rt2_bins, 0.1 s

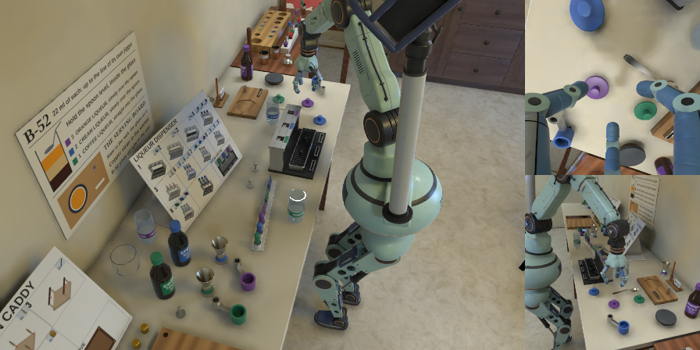R 321 -424 117, 1 1 -100, 100 1 1, 65, tips 0 -40 147, 35 20 147, -35 20 147. Base. Camera 69 1169 1094, 19 -71 -68, -96 -27 0

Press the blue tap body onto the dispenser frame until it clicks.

0 128 128 128 128 128 128 138 128 128 128 128 128 128 128 128 128 136 122 128
